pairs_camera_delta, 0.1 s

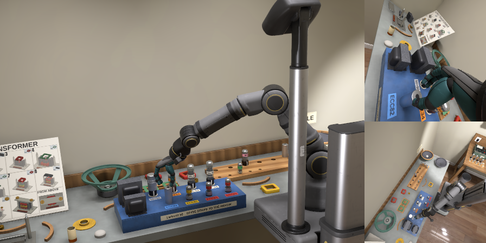R -62 226 1594, 6 96 28, -87 -9 49, 38, tips 13 14 105, 18 64 105, 3 64 106. Base. Camera 793, -5 -96 -28

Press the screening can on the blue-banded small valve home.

position x=-12 y=-1 z=+10 grip=+1 thumb thumb_x=+0 thumb_y=+0 thumb_z=+0 index index_x=+0 index_y=+0 index_z=+0 middle middle_x=+0 middle_y=+0 middle_z=+0 | base forward=+0 left=+0 turn_left=+0.0
